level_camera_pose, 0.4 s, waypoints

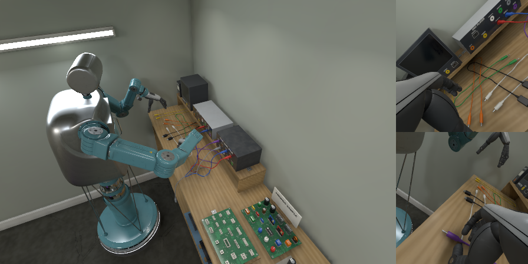R -135 891 913, -19 98 -9, -38 1 93, 11, tips 18 28 107, 17 66 108, 6 43 74. L -314 757 1217, 0 100 0, -92 0 -40, 96, tips 15 12 123, 21 -106 124, 4 -106 125. Base. Camera 1743, -2 62 78, 100 4 0
R466723478481598491462501593011t500500500i500500500m500500500 L422689554500600500408500460096t500500500i500500500m500500500 B500500500

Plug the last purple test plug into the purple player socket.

R462731482482598490452501588012t500499500i499500500
